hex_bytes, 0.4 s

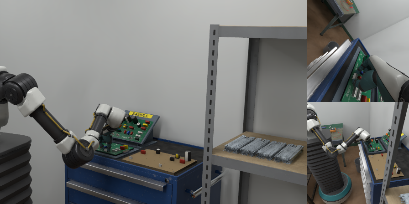R -221 568 1834, 17 94 29, -82 -3 57, 8, tips 15 30 124, 15 61 126, 6 44 68, -10 41 60, -21 40 55. Base. Camera 590, 0 18 98, 100 -3 0

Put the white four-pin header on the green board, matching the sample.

80480080C800800800FFF7F17D38097FA82980C800800800800800800800800800800800800
